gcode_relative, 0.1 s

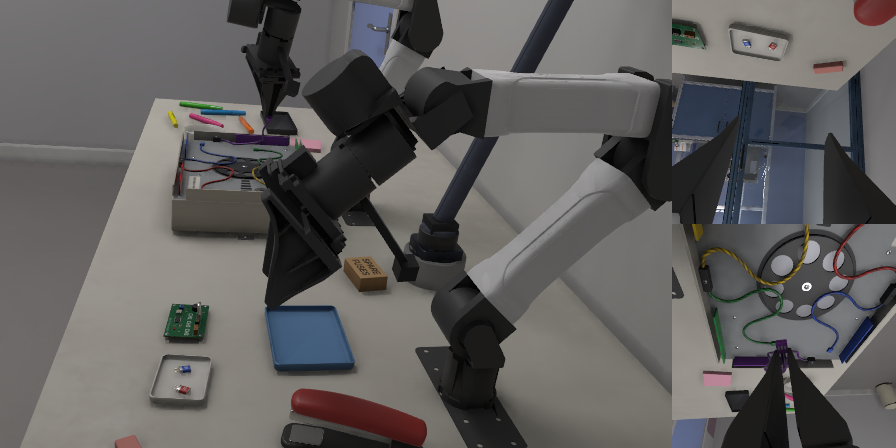R 238 -325 176, 12 -36 -92, 96 29 2, 8. L 303 302 154, 74 -1 -68, 8 99 8, 75. Camera 403 918 489, -23 -89 -39, -97 20 10

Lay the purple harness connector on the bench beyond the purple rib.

T1 G91 G1 X-11.0 Y-15.0 Z10.9 A-2.3 B-0.9 C0.9 S3.3
